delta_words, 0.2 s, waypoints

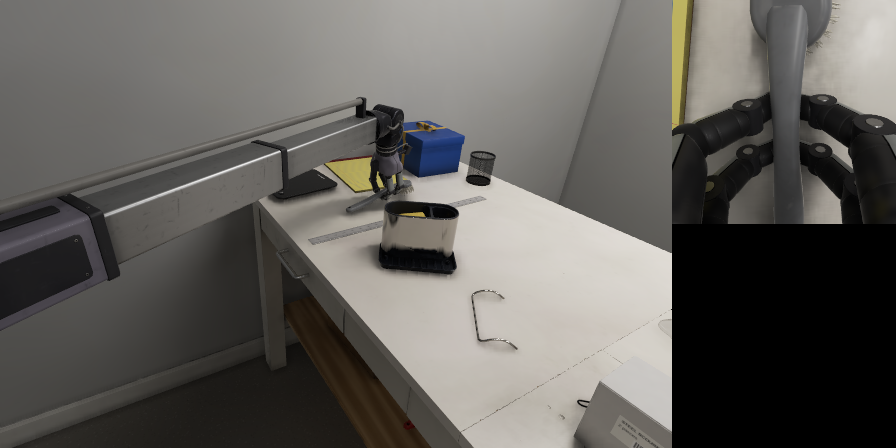R 163 503 1128, 10 97 24, 59 13 -79, 0, tips 19 -7 143, 18 4 142, -18 6 143, -18 -6 143. Camera 1394, 1 48 88, 100 -2 0

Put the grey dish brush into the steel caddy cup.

R right 0t500507497i500490496m500488495r500511495
